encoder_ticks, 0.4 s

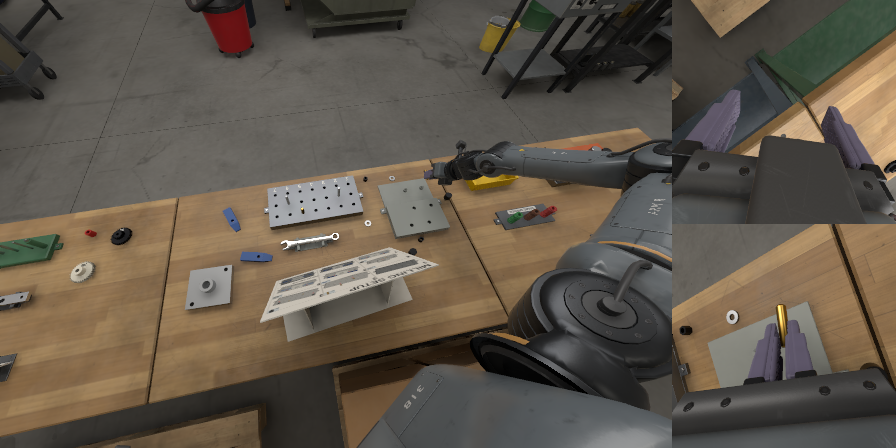R joints 69 97 -108 90 -18 -5 -53, 392 -691 84, 53 -18 -83, -63 -74 -24, 11. L joints -14 -3 32 132 15 -99 62, 314 474 120, 27 22 -94, 91 28 32, 94. Torso joints 465. Base. Head -41 63. Camera 207 -42 778, 34 -30 -89, -66 -75 0
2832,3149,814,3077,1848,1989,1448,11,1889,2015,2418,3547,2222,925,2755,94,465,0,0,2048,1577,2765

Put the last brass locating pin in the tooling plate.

2854,3052,862,3054,1779,2102,1834,8,1889,2015,2418,3547,2222,925,2756,94,465,0,0,2048,1579,2765
